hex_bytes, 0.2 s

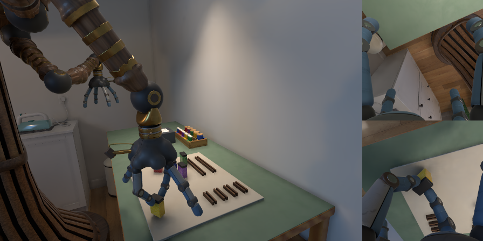R -88 331 470, 0 100 -1, 60 0 80, 19, tips 0 -20 179, 137 0 165, 0 18 179, -138 0 164. L -549 157 1276, 0 100 0, 70 0 -71, 195, tips 0 110 179, 110 0 179, 0 -110 179, -110 0 179. Base. Camera 409, -1 24 97, 100 5 0

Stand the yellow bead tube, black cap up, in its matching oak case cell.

8017FE6DC800800800FAF8008008007E180081880080080083E80082A800800800800800800000800800800800800800800800800800800800800800800
